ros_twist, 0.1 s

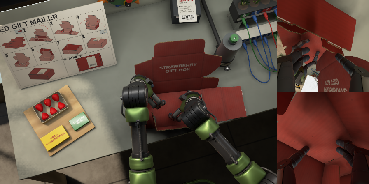R 529 -37 822, 19 25 -95, -71 70 4, 71, tips 0 -45 145, 12 43 147, -12 43 146. L 584 47 902, -9 -46 -88, 97 15 -17, 68, tips 0 42 146, 12 -43 147, -12 -43 147. Base. Camera 231 211 2168, 29 -8 -95, -27 -96 0

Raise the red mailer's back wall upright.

right_twist: {linear: {x: 0.000, y: 0.000, z: 0.000}, angular: {x: 0.00, y: 0.00, z: 0.00}}
right_gripper: {position: 0.077}
right_thumb: {thumb_x: 0.000, thumb_y: 0.000, thumb_z: 0.000}
right_index: {index_x: 0.000, index_y: 0.000, index_z: 0.000}
right_middle: {middle_x: 0.000, middle_y: 0.000, middle_z: 0.000}
left_twist: {linear: {x: -0.025, y: 0.001, z: 0.005}, angular: {x: -0.02, y: -0.05, z: 0.01}}
left_gripper: {position: 0.065}
left_thumb: {thumb_x: 0.000, thumb_y: 0.000, thumb_z: 0.000}
left_index: {index_x: 0.000, index_y: 0.000, index_z: 0.000}
left_middle: {middle_x: 0.000, middle_y: 0.000, middle_z: 0.000}
cmd_vel: {linear: {x: 0.000, y: 0.000}, angular: {z: 0.00}}
